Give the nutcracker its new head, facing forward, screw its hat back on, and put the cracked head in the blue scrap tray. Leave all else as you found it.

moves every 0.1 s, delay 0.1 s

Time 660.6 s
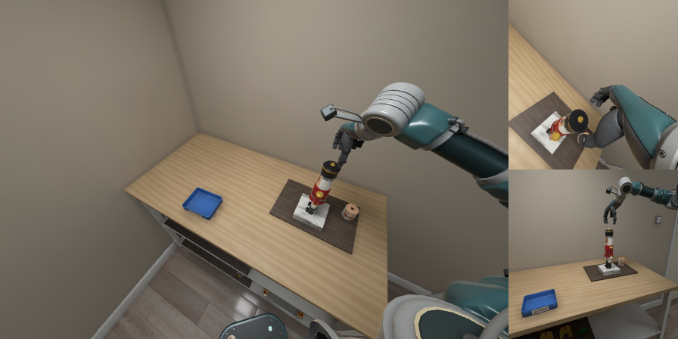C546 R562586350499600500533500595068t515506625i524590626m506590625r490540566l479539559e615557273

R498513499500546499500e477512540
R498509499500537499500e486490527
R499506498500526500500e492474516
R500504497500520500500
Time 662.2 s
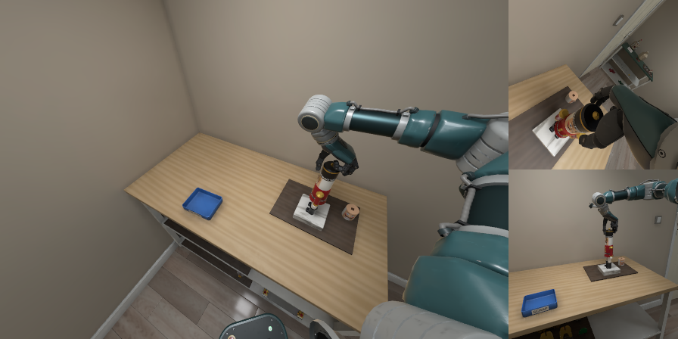C546 R562601350500600500598500481069t515505625i524589626m507589625r490540566l479539560e597541300

Ri500498500m500498500
R499499499500499500500t500506500i500493500m500492500e500496499
R499499499500498500500t500510500i500489500m500488500e499493499
R499499499501498500500t500510500i500489500m500489500e499493499
R499500498501497500500t500509500i500495500m500495500
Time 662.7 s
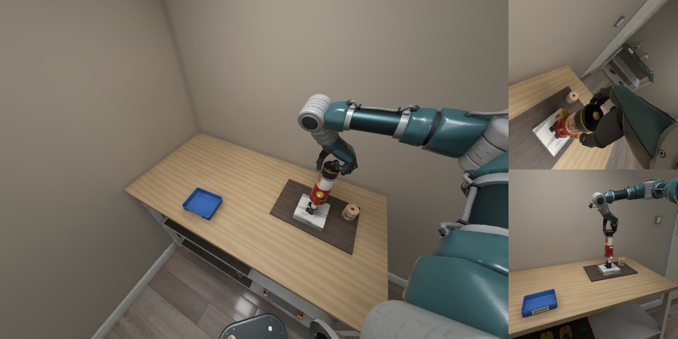C546 R562601350500600500599500483057t515510625i524582626m507582625r490540566l479539560e596539299

R499499498500495500500t500498500i500499500m500499500
R499499499500491500500t500509498i499495499m499495498r500500499l500501499
R499500499500488500500t501520496i499489498m499490497r500500497l500500497
R499499498500485500500t502528494i499485497m499486496
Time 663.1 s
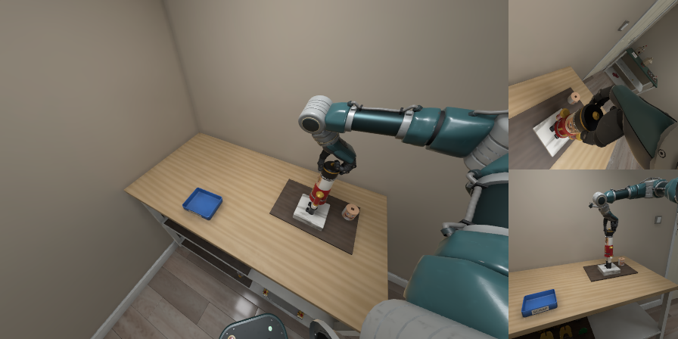C546 R562601350500600500600500491051t515513625i524579626m506578625r490540566l479539559e597538298

R499499498500482500500t501527495i499486498m500487497r500500497l501500497
R499499499501481500500t501529493i499483497m500485496r500500497l501501497
R498499499501480500500r500500497
R498499499500477500500i498484497r500500497l500500498
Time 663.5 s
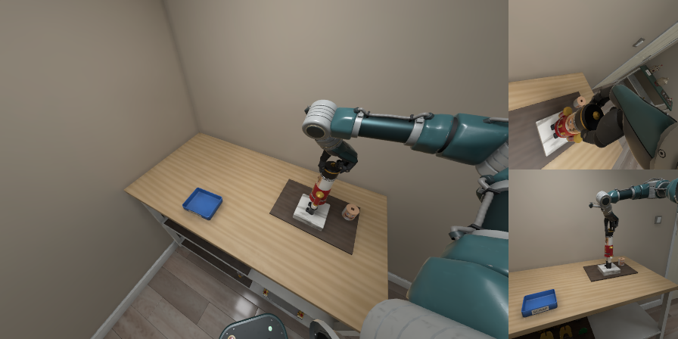C546 R562601350500600500599500516047t516515624i524577625m506577625r490540562l479539556e601539295

R498499499500473500500t500526495i498485498m500486497r500500497l500500498
R498499499501463500500t500524495i498486498m500487497l500500498
R498499498501453501500t500522496i499487498m501488497r500501498l500501498
R498499498501448501500t501519497i499489498m501489497
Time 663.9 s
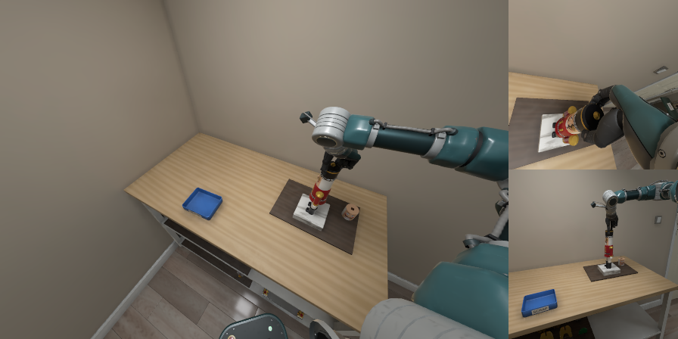C546 R562601351500600500583500555047t514515624i524577625m506577625r491540558l479540553e607543287

R497500498500447500500t501516498i499490499m501490498l500501499
R496500498500448500500t501515498m500491498r499501499l500501499
R496499498501449501500t502516498m500490498
R497499497501451501500t503518497r499501499
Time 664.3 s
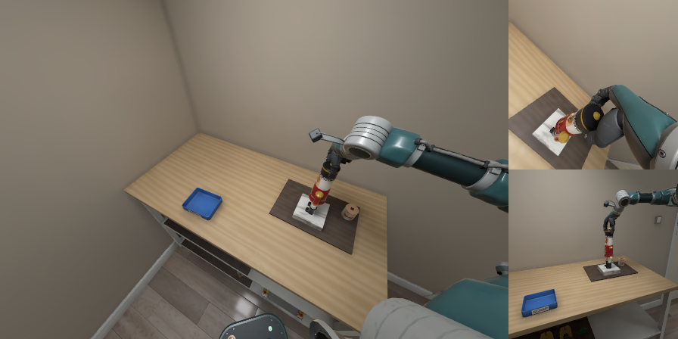C546 R561601351501600499522501598048t513514624i524577626m506577625r490541557l479541551e616552269

R497500497500454501500
R497500498500456501500
R497499498500456501500t503520497i499489498m500489497r500502499
R497499497500455501500
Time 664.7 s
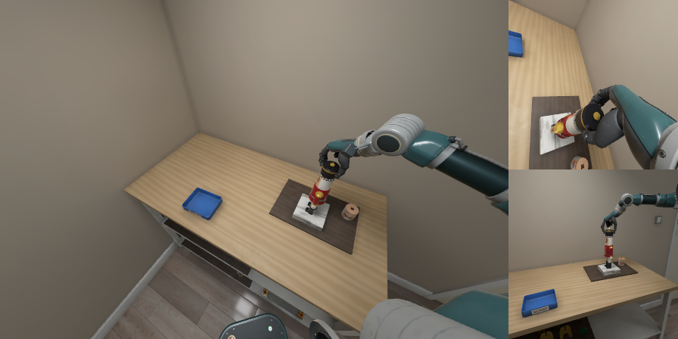C546 R561601351501600500455500589048t514514624i524577626m506577625r490542556l478541551e619556261

R497499497500454501500
R498499498500452501500t504521497
R498499498500450500500
R498499497500448500500e482478539
